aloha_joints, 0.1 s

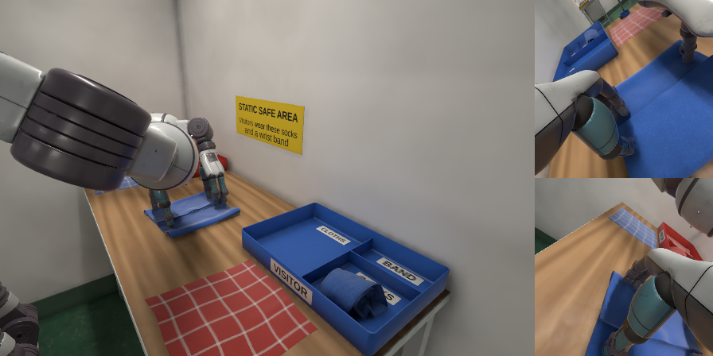R joints 67 46 -95 103 95 -36 -48, 506 -47 26, 0 9 -100, 0 100 9, 109, tips 22 -12 151, 30 117 155, 6 117 154. L joints 49 15 -47 70 70 -73 -58, 688 -44 31, -1 0 -100, 0 100 0, 44, tips 21 -26 153, 30 -90 155, 6 -91 154. Torso joints 570. Base. Camera 282 -935 477, 55 75 -36, 81 -59 1
[0.856, 0.262, -0.824, 1.224, 1.226, -1.272, -1.020, 0.37, 0.021, -0.026, 0.153, 0.030, -0.090, 0.155, 0.006, -0.091, 0.154, 1.161, 0.805, -1.651, 1.798, 1.650, -0.624, -0.832, 0.91, 0.022, -0.012, 0.151, 0.030, 0.117, 0.155, 0.006, 0.117, 0.154, 0.570, 0.000, 0.000, 0.000]

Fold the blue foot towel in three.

[0.857, 0.262, -0.823, 1.224, 1.226, -1.272, -1.020, 0.37, 0.022, -0.026, 0.153, 0.030, -0.091, 0.155, 0.006, -0.091, 0.154, 1.159, 0.799, -1.649, 1.794, 1.652, -0.621, -0.833, 0.82, 0.022, 0.000, 0.154, 0.030, 0.114, 0.155, 0.006, 0.115, 0.154, 0.570, 0.000, 0.000, 0.000]
